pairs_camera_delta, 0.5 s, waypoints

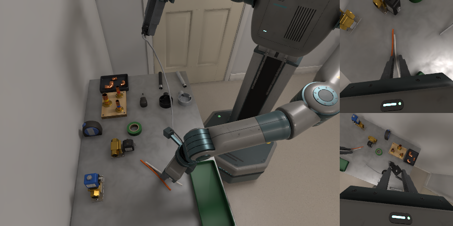R -75 -302 734, -34 67 67, -43 -74 52, 38. L -15 217 741, -35 52 78, 52 -58 63, 18. Camera 725, 1 -64 -77

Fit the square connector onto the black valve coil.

R: position x=+14 y=+108 z=-56 rotation rx=-3.5 ry=-15.7 rz=-20.6 grip=-10 | L: position x=+12 y=-41 z=-53 rotation rx=+0.3 ry=+0.0 rz=+0.0
